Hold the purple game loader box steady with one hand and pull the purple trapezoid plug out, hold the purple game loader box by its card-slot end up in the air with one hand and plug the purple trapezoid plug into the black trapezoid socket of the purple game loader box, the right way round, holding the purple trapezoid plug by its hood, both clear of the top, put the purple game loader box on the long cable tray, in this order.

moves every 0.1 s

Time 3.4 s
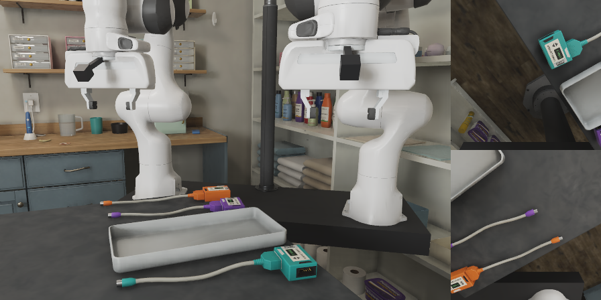C511 R437516452500600500403500523080e443441570 L547515396500600500403500523080e604443500

R500500500500500500497
R506506502498492500500 L495506510499504500500
R516515505495481501494 L487516524497512501500
R523521508494474501500 L482522535495517502500
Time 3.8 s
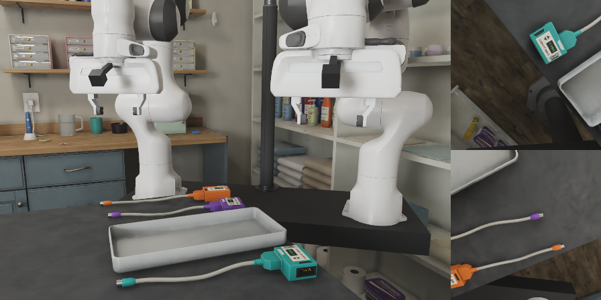C511 R442520454500600496400500504074e443441572 L543520403499600497406500534080e605442503

R525523508493472500497 L482524537494517502500
R524523507493471499500 L481525536495517502500
R524522508493472498497 L481524536495517503500
R524522508493472497500 L481524536496516503500
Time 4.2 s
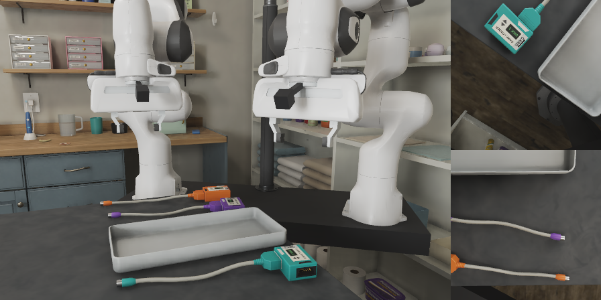C511 R453530457505599487408500461068e441442576 L535531419494599490418500558080e607441512

R525522508494472497496 L481523537496516504500
R524523507494472496500 L481524536496517504500
R525523508495472495497 L482524536496517504500
R524522509495473494500 L481523536497517504500
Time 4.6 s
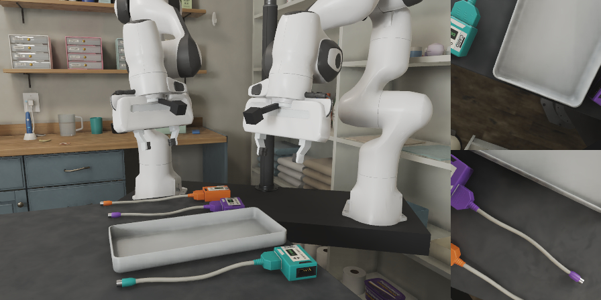C511 R464540460518597484433500426061e436442575 L526541435485598487436500577080e609441517

R525522508496473494497 L481524536497517504497
R525523508496472494500 L481525536497517505500
R525523508497472493497 L481524536498517505500
R524523509498473493500 L481523536498517505500
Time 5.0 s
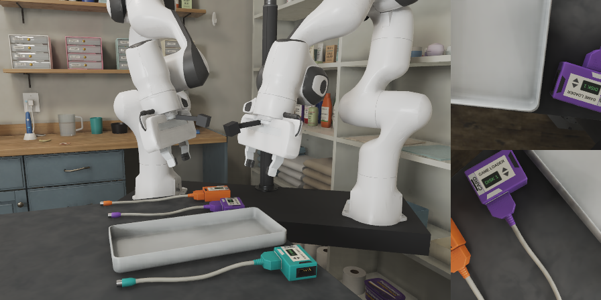C511 R475550464533594490471500404055e432441566 L518552451475596488458500591077e607441517

R524522509499473493497 L481524536498516505500
R524522509499472493500 L481525537498516505500
R524522509500472493500 L481524536499517505500
R518516507500480495500 L487518526500512504500
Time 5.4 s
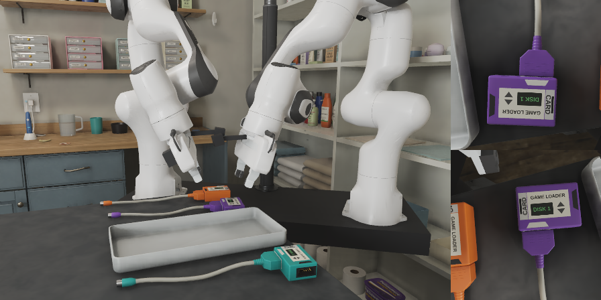C511 R484559468542591503508500400052e436441554 L511561465467594493480500598077e601442514

R508506503500491497500 L495508512500505502500
hold
hold
R501502500 L500501499
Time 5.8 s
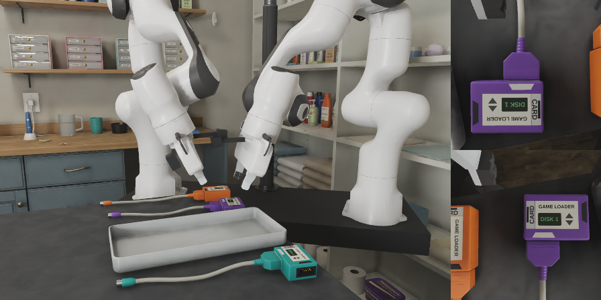C511 R486561468544589507516499401052e437441552 L509563468465593494484500599077e599442513

R506513496 L498506496
R512524492 L497512492
R514529491 L497514491500499500500
R513526494500500500500 L497512493
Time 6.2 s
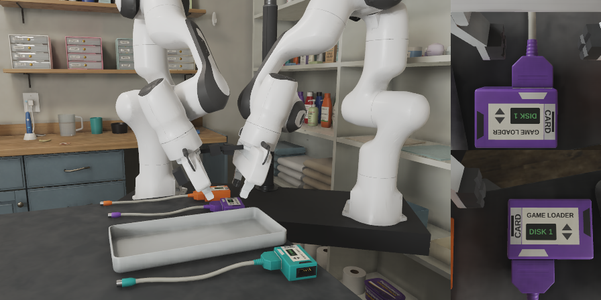C511 R491571465544589507516500401052e446442543 L508568466465593494484500599077e594444510

R510521497 L498509496
R507516499 L500507498
R506512501 L500505501
R506511501 L500504500
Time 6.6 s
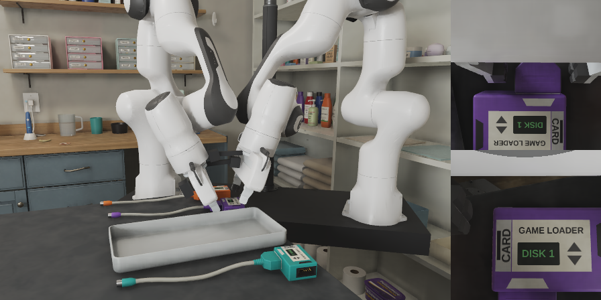C511 R494577465544589507516500401052e454445536 L508570465465593494483500599077e591445507

R503507500
hold
R500500500
R500500501500500500460
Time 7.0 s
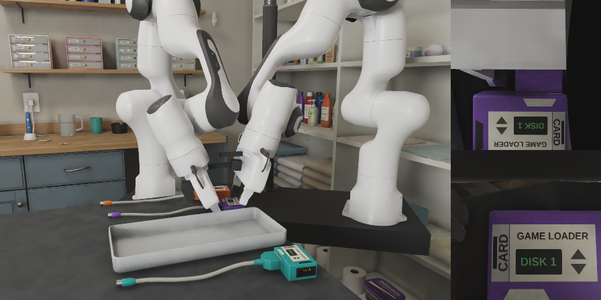C511 R495579465544589507516500401052e455446535 L508571465465593494483500599077e590445507

R500500500500500500460
R500500500500500500460
R500500500
hold
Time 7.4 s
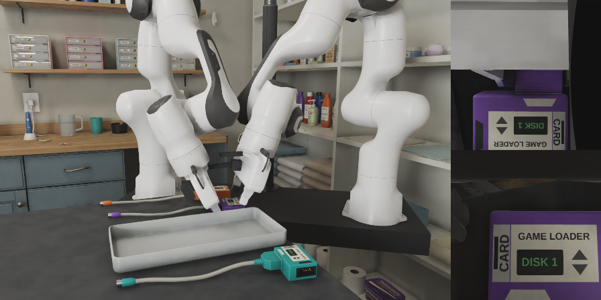C511 R495579465544589507516500401036e455446535 L508571465465593494483500599077e590445507

R500500500500500500460
hold
R500500502 L500502500
R499500504 L500504500
L499509500
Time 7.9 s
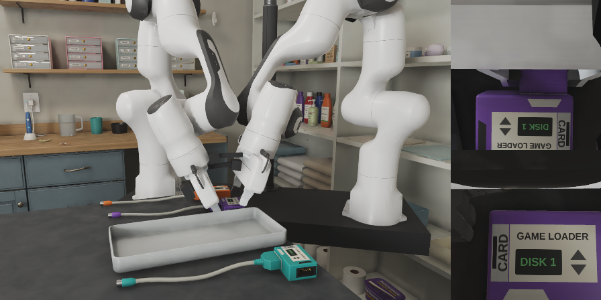C511 R495579466544589507516500401036e455446536 L508572465465593494483500599077e589445507

L499512500
L500509500
hold
hold
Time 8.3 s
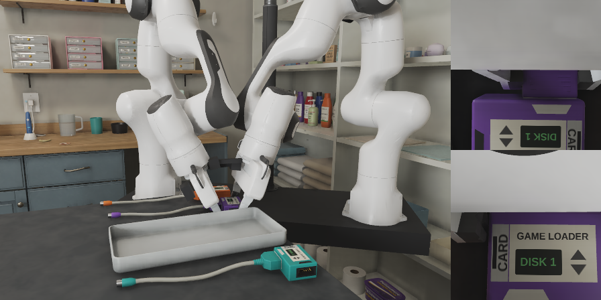C511 R495579466544589507516500401036e455446536 L508575464465593494483500599077e587447504

R500500500 L500501501500500500460
L500501500500500500460
L500500500500500500460
L500500500500500500460
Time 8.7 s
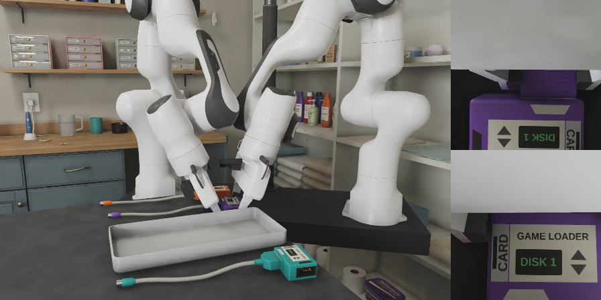C511 R495579466544589507516500401036e455446536 L508575465465593494483500599070e586447504

L500500500500500500490
L500500500500500500490
L500500500500500500490
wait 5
R496500499
R492500499
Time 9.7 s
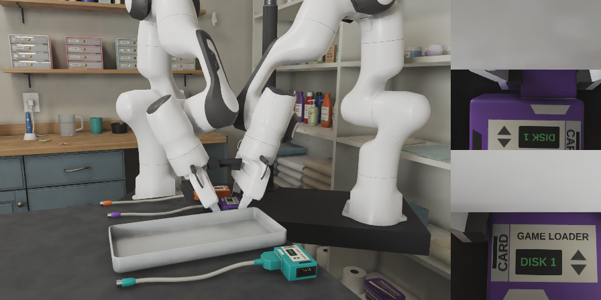C511 R494579466544589507517500401036e455446536 L507575465464593494483500599070e586447504

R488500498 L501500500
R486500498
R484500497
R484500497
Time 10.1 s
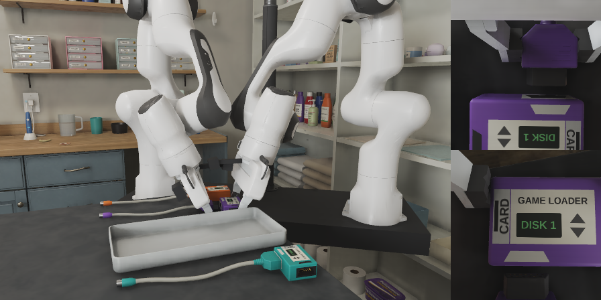C511 R489579465544589507516500401036e453445536 L508575465465593494483500599070e586447504

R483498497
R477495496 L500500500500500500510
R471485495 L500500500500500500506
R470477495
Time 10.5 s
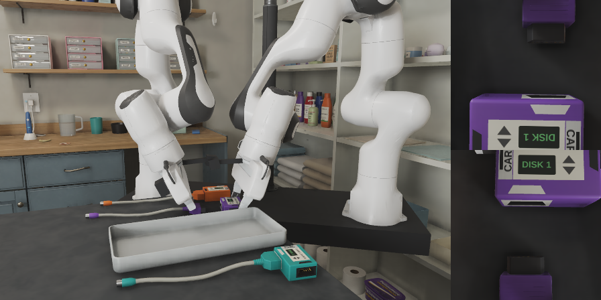C511 R480576464544589507516500401037e448444538 L508575465465593494483500599070e586447504

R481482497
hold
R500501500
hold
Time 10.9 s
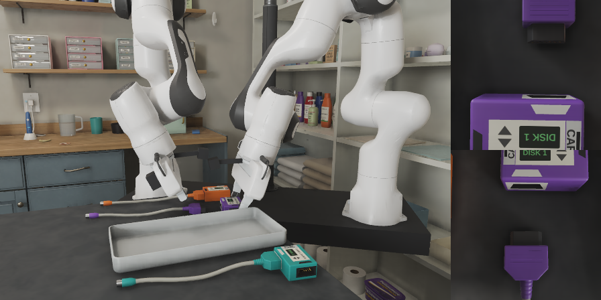C511 R475571463544589507516500401000e443443541 L508575465465593494483500599076e586447504

hold
hold
R509503502500500503540 L500500500
R517505503499499505540
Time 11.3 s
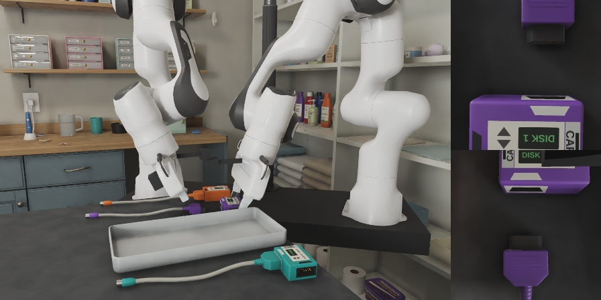C511 R476572463543590507516500401000e444443541 L508575465465593494483500599076e586447504

R514504502499499504540
R504502501500500501540
R500500500500500500540
R500500500500500500538 L500500500
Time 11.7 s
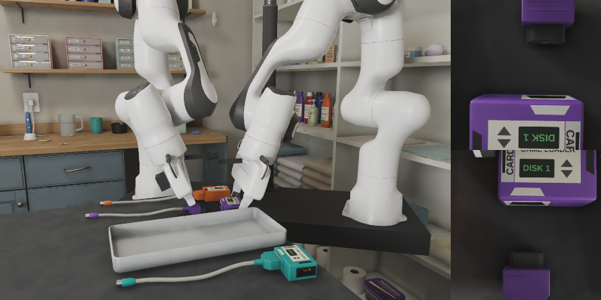C511 R480573464539592507517500401047e446443541 L508575465465593494483500599076e586447504

hold
hold
hold
R503506500
R505512501
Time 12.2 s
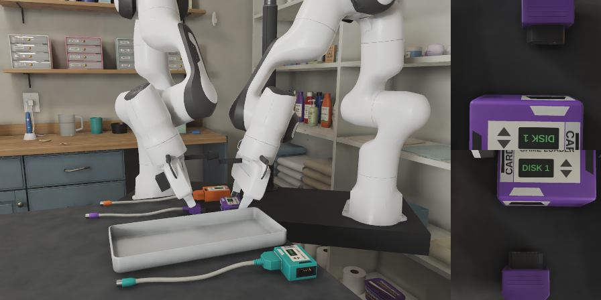C511 R480574464540592507517500401053e447443540 L507575465465593494483500599076e586447504

R506515501
R505513501
R504508501
hold
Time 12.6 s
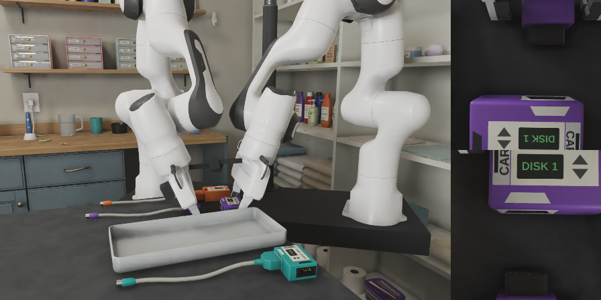C511 R482579464540592507517500401053e451445536 L508575465465593494483500599076e586447504

hold
R500500500500500499460
R500500500500500499460
R500500500500500500460
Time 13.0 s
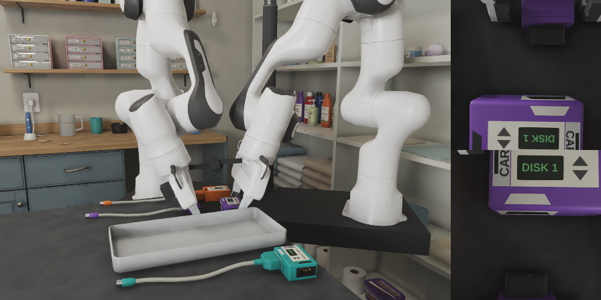C511 R482579464540591507517500401049e451445536 L507575465465593494483500599076e586447504

R500500500500500500460
R500500500500500500490
R500500500500500500490
R500500500500500500490
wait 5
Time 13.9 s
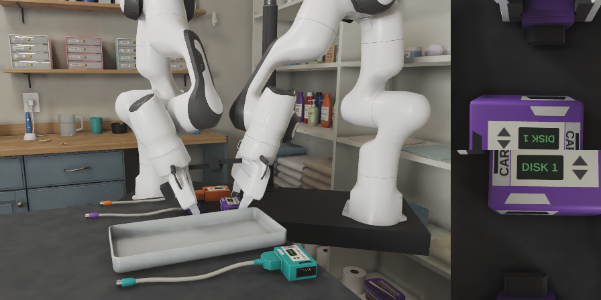C511 R482579464540591507517500401036e451445536 L507575465465593494483500599076e586447504

R492488498 L500496500500500499500
R485476497500500499500 L500492500500500498500
R481471497500500498500 L500490500500500498500
R482473497501500498500 L501491500501500498500
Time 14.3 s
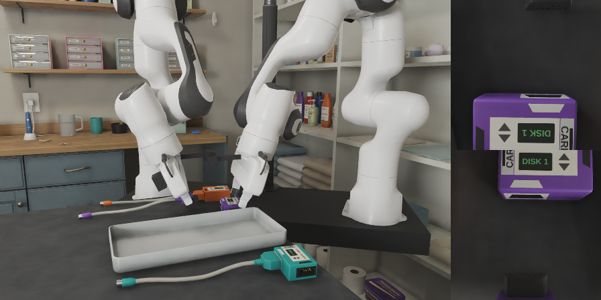C511 R477571463542591507517500401036e444442542 L508573465467594494483501599076e589446506

R482472496501500498500 L501491500501500498500
R483472495500500498500 L500491500500499498500
R487476493500499499500 L499495501500491498500
R491481490500498500500 L498498503501482499500
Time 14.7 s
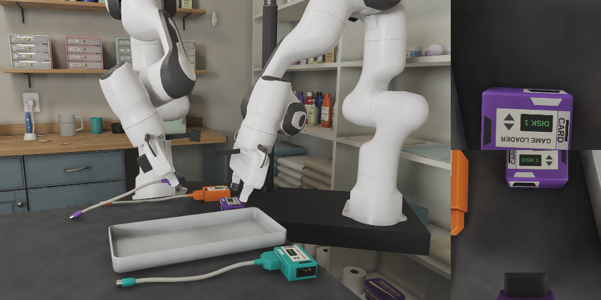C511 R470559461544589507517500401036e436441550 L508569465471595493477501597076e592444508

R494484489500497500500 L498499503501479500497
R497484488500497500500 L497498503500479500500
R499486487 L497499504501480500500
R503488483500498500500 L497499504501479499500e498500504
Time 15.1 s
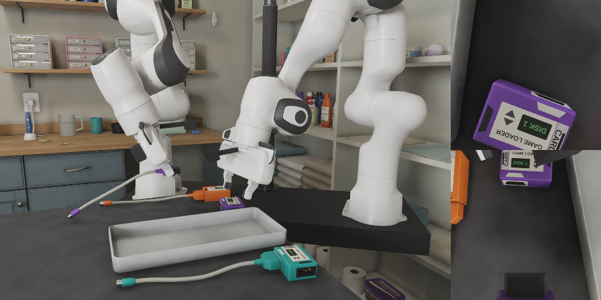C511 R468552456544590509521500402036e436441550 L507569466475596484447500585076e593444508

R508491479500497500500 L496499505501476499500
R513493475500496500500 L496498505501472499500
R517495472500496500500 L497498504501471499500
R519497470500497500500 L497498505501471499496
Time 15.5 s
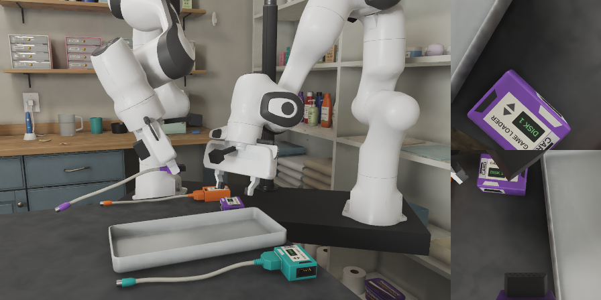C511 R473549445543590512526500404036e441442542 L505568468484596477418500557073e592444509

R521498469500497500500 L497499506501472499500
R522498469499497500500 L497499505501472500500
R521499469499497500500 L496498505502472500500
R521499470499497499500 L497498506502472500497
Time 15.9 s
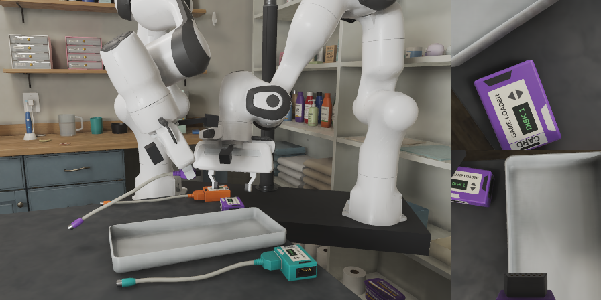C511 R482548432542590514531501405036e450447530 L504568471496597475401500516069e590445511

R521498469500497499500 L497498505501471500500
R517498475500498500500 L497499505501477500500
R508500487499499500500 L498500503501489500500
R502500498
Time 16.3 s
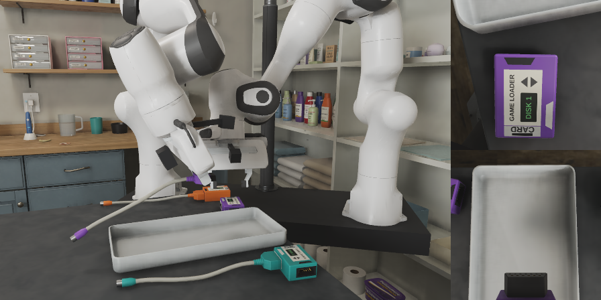C511 R489548422541590516534501406036e455452522 L503567472504597476401500483066e588445512

hold
hold
hold
hold
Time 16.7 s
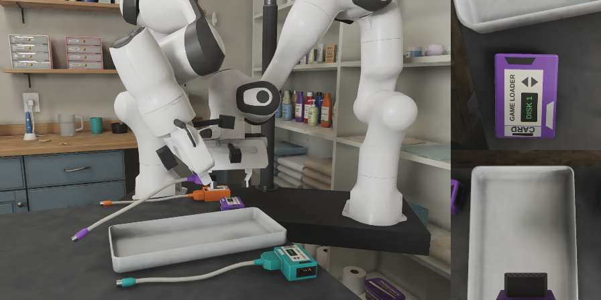C511 R490548422542590515534500406036e455451522 L503567472504597476401500483066e588445511

hold
hold
hold
hold
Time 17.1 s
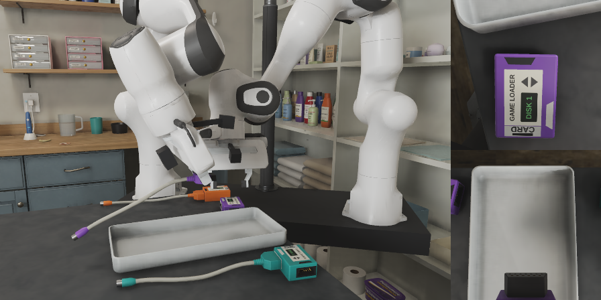C511 R489548422542590515534500406036e455451522 L503567472504597476401500483066e588445511

hold
hold
L501512497
L502523494500501500500
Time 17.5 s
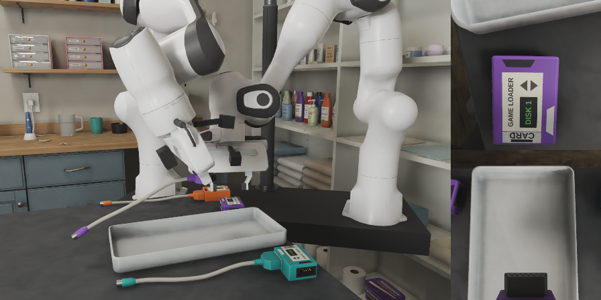C511 R490548422542590515534500406036e455451522 L503571471504597476401500483066e587446511

L502523493500501499500
L501515495
L500512497
L501513497
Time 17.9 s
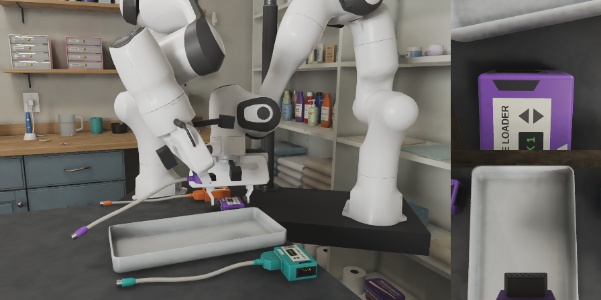C511 R489548422542590515534500406036e455451522 L503578469504597476401500484066e580448510

L501508498
hold
hold
L500500501500500500460
L500500500500500500460
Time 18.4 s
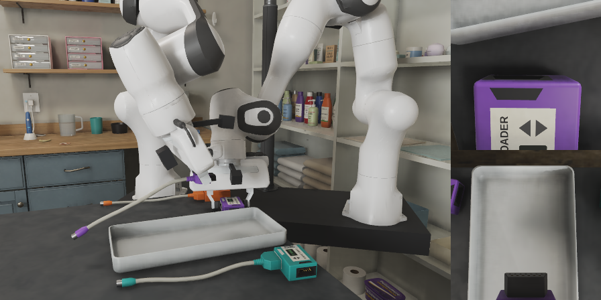C511 R489548422542590515534500406036e455451522 L503579469504597476401500484066e579449510

L500500500500500500460
L500500500500500500460
L500500500500500500490
L500500500500500500490
L500500500500500500490
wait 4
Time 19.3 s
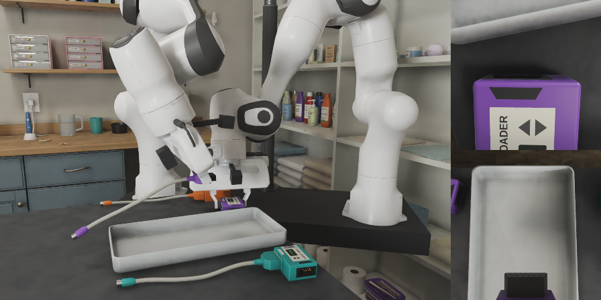C511 R489548422542590515534500406036e455451522 L504579469504597476401500484050e579449510

L499482500500504500500
L500465500500508500500
L500462496500512500500
L501472492500515500500
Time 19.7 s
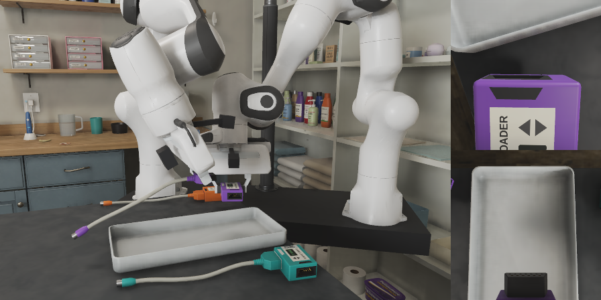C511 R490548422542590515534500406036e455451522 L503568469501597476400500496050e588445510

L502482488500519500500
L503489485500521500500
L503494484500523500500
L503495483500524500500
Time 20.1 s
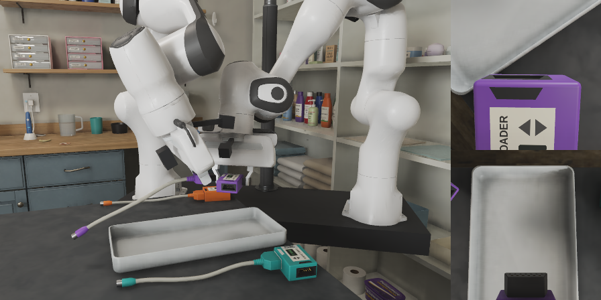C511 R489548422542590515534500406036e455451522 L505562463493597477404500528050e594444509

L503496482499525500500
L503497482499525500500
L504497483500525500500
L503497482500525500500
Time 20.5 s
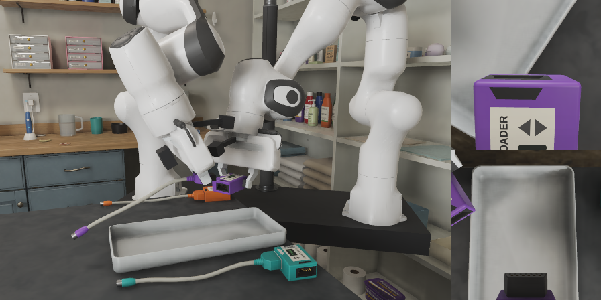C511 R489548422542590515534500406036e455451522 L506561456486597480419500559050e595443508

L503498482499525500500
L503498482499525500500
L504497482500526500500
L504497484500524500500
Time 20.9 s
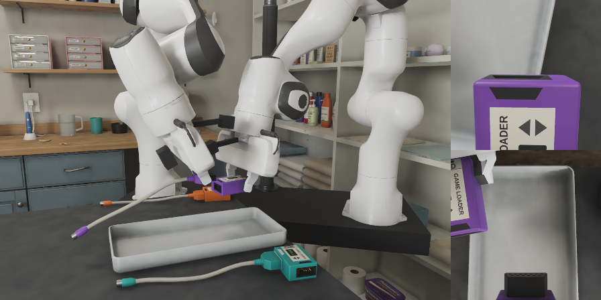C511 R489548422542590515534500406036e455451522 L507560448479597488449500586050e595444506

L502498490499514500500
hold
hold
L501500500500500500500
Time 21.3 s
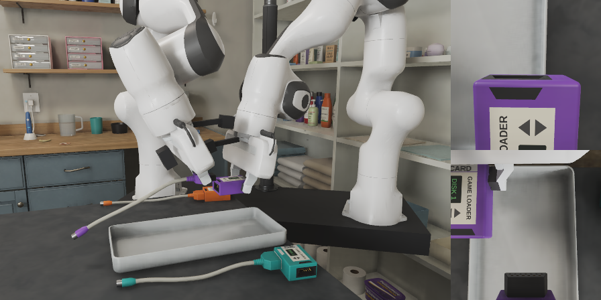C511 R489548422542590515534500406036e455451522 L508559444477597491464500593050e594444506

hold
L500500500
R501500500 L500499498
R504500501 L504490487
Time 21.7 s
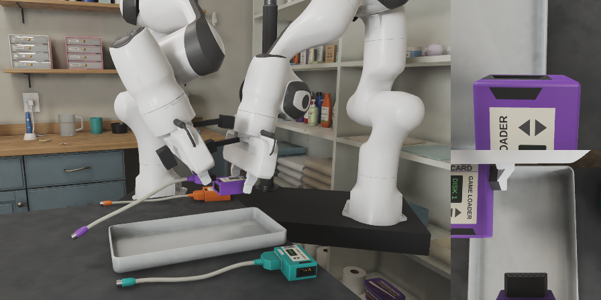C511 R490548422542590515534500406036e455451522 L508559444477597491465500594050e594444506

R507500502 L509481476
R509500503 L511476470500500501500
R509499504 L510478472
L506487483
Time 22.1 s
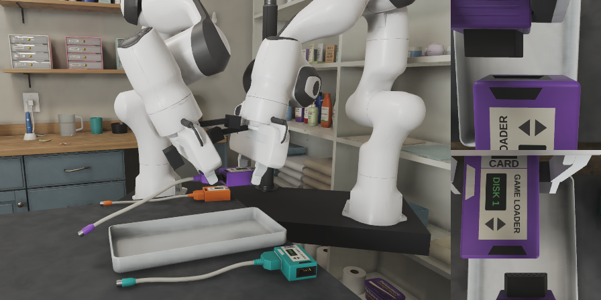C511 R492548423542590515534500406036e455451523 L512551434477597491465500594050e599443505

hold
hold
hold
hold
